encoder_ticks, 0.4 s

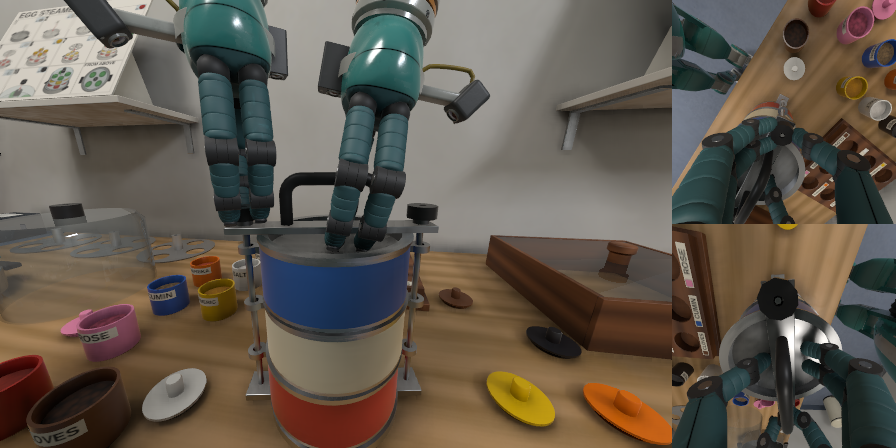R joints 95 36 -63 99 100 -89 -107, 391 32 180, -7 19 -98, -98 -18 4, 32, tips 0 -23 144, 12 26 144, -12 27 146. L joints 98 58 -67 115 -76 95 113, 378 121 201, 0 1 -100, 83 56 1, 14, tips 0 16 145, 12 -15 146, -12 -14 146. Torso joints 483. Base. Head 9 14. Camera 199 14 230, 96 14 -25, 15 -99 0
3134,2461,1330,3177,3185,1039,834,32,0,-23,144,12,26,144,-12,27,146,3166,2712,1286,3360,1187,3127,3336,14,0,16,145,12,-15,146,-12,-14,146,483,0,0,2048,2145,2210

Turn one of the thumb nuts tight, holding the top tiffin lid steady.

3124,2459,1322,3178,3175,1047,832,39,0,-29,146,12,28,146,-12,27,146,3146,2704,1314,3357,1177,3146,2993,0,0,-9,132,12,6,137,-12,6,137,483,0,0,2048,2146,2210
